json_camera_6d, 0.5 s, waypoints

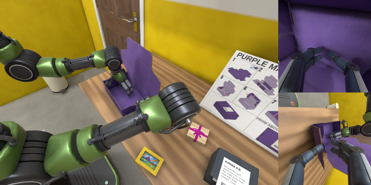R 17 69 508, -42 -9 90, -33 -91 -24, 19, tips 0 -12 143, 12 25 146, -12 23 146. L -61 -4 741, 42 77 49, -52 -24 82, 14, tips 0 16 146, 12 -15 147, -12 -14 147. Base. Camera 1371, -3 -70 -71
{"right": {"position": [0.017, 0.069, 0.508], "rotation": [-0.849, 0.395, -0.352, -0.325, -0.914, -0.241], "gripper": 0.019, "thumb": [0.000, -0.012, 0.143], "index": [0.012, 0.025, 0.146], "middle": [-0.012, 0.023, 0.146]}, "left": {"position": [-0.061, -0.004, 0.741], "rotation": [-0.749, 0.593, -0.295, -0.516, -0.244, 0.821], "gripper": 0.014, "thumb": [0.000, 0.016, 0.146], "index": [0.012, -0.015, 0.147], "middle": [-0.012, -0.014, 0.147]}, "base": [0.000, 0.000, 0.000]}

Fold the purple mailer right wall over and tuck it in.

{"right": {"position": [0.039, 0.097, 0.517], "rotation": [-0.849, 0.394, -0.353, -0.268, -0.895, -0.356], "gripper": 0.030, "thumb": [0.000, -0.024, 0.145], "index": [0.012, 0.024, 0.146], "middle": [-0.012, 0.023, 0.146]}, "left": {"position": [-0.062, 0.011, 0.749], "rotation": [-0.753, 0.585, -0.302, -0.513, -0.234, 0.826], "gripper": 0.034, "thumb": [0.000, 0.035, 0.151], "index": [0.012, -0.015, 0.147], "middle": [-0.012, -0.014, 0.146]}, "base": [0.000, 0.000, -0.001]}
